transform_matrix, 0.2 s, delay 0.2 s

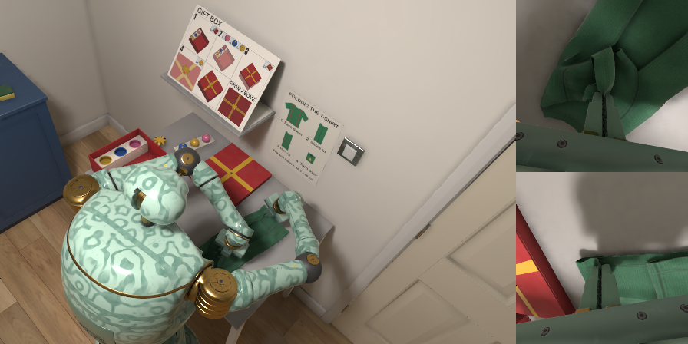R 603 -149 802, 12 39 -91, -25 -88 -41, 3. L 346 -123 820, 5 20 -98, 17 -97 -19, 3. Base. Camera -244 -407 2097, 59 24 -77, 55 -82 16
right matrix: 0.962 -0.248 0.115 0.603 -0.273 -0.880 0.389 -0.149 0.005 -0.406 -0.914 0.802; gripper: 0.003
left matrix: 0.985 0.166 0.052 0.346 0.152 -0.968 0.201 -0.123 0.083 -0.190 -0.978 0.820; gripper: 0.003
base: 0.000 0.000 0.000

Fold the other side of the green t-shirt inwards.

right matrix: 0.962 -0.248 0.115 0.603 -0.273 -0.879 0.391 -0.150 0.004 -0.407 -0.913 0.801; gripper: 0.001
left matrix: 0.981 0.183 0.056 0.345 0.168 -0.964 0.208 -0.124 0.092 -0.194 -0.977 0.816; gripper: 0.002
